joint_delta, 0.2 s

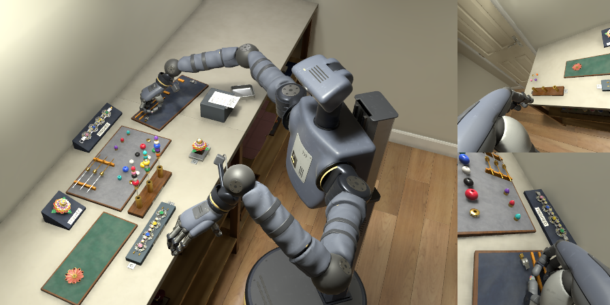R joints 82 84 -99 66 119 -40 -36, 512 -645 24, 4 0 -100, 100 7 4, 1, tips 18 34 106, 19 56 108, 7 45 64, -10 42 57, -22 41 52. L joints 110 57 -68 98 82 -99 38, 532 300 374, 0 0 -100, -100 0 0, 96, tips 15 12 123, 21 -106 124, 4 -106 125, -13 -107 122, -28 -104 102. Torso joints 657. Base. Camera 676 1073 1420, -20 -69 -69, -96 27 1

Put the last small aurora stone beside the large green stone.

R537533519580403473601499t500504498i501497498m500499501r500500500l500500500 L500501500501500500500500 B500500500
